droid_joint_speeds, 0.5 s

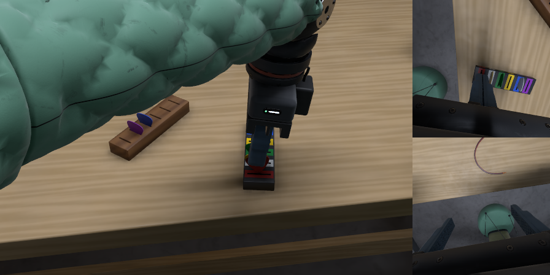R joints 104 23 -83 108 -74 97 -93, 639 71 217, 0 0 -100, 0 -100 0, 110. L joints 120 60 -124 113 94 -82 122, 711 386 49, 3 12 -99, 96 -29 0, 0. Torso joints 478. Camera 249 529 463, 77 -13 -63, -19 -98 -3

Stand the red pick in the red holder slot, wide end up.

[0.00, 0.00, 0.00, 0.00, 0.00, 0.00, 0.00, 0.00, 0.00, 0.00, 0.00, 0.01, -0.02, 0.00, 0.01, 1.00, 0.000]
